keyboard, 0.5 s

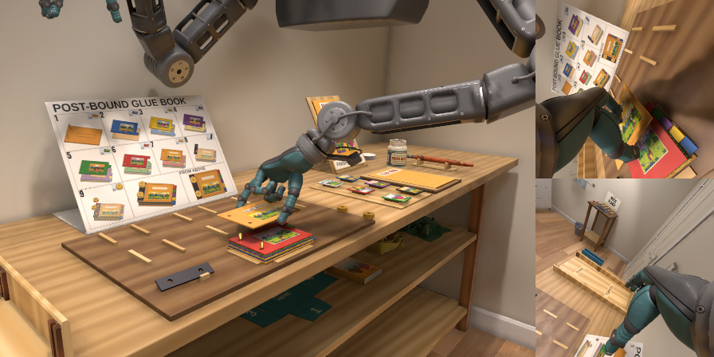R -331 -100 830, 0 100 0, -69 0 -73, 96, tips 15 -12 123, 21 106 124, 4 106 125, -13 107 122. L 0 270 794, -36 84 -41, 68 -6 -73, 58, tips 16 -7 124, 21 -42 64, 4 -118 124, -10 -41 66. Base. Camera 333, 0 24 97, 100 0 0

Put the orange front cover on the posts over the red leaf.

L> d19 f6 s32 e2 x15
